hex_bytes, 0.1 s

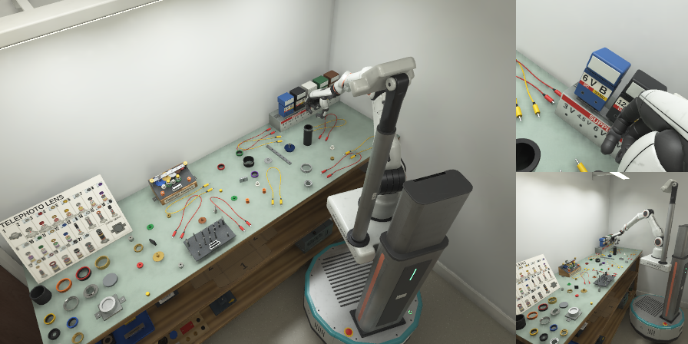R 236 1172 1551, -15 99 -6, -71 -7 70, 13, tips 24 42 155, 25 90 156, 9 62 105, -14 57 94, -31 56 85. Base. Camera 2110, -5 72 69, 100 7 0

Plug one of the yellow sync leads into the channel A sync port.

7D881B90A800800800E80800800800800800800800800800800800800800800800800800800
